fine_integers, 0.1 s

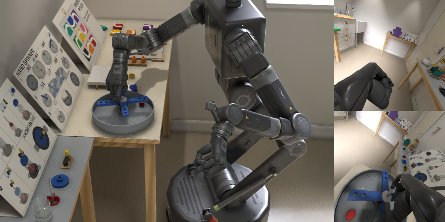R 457 52 100, -4 0 -100, 40 91 -1, 26, tips 16 18 106, 16 75 108, 6 43 74, -10 40 66, -22 39 59. L 289 608 164, 80 19 -57, 23 -97 0, 0, tips 21 -44 81, 17 -48 124, 6 -44 74, -10 -41 66, -22 -39 60. Base. Camera 570 1677 1162, -15 -81 -57, -98 18 0
45670,5152,9969,-6434,-30398,107,2572,1617,1846,10635,1622,7507,10783,607,4329,7370,-997,4015,6596,-2165,3896,5941,28940,60792,16433,-26731,-3189,-14024,0,2101,-4450,8055,1718,-4774,12448,615,-4362,7430,-964,-4058,6628,-2218,-3880,5984,0,0,0

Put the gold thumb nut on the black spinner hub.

45182,3394,11814,-6170,-30458,129,2544,1575,1858,10635,1624,7513,10778,608,4330,7381,-1002,4014,6562,-2142,3893,5937,28928,60800,16428,-26722,-3185,-14030,0,2058,-4444,8046,1661,-4759,12437,597,-4386,7436,-972,-4002,6671,-2233,-3865,5952,9,8,1
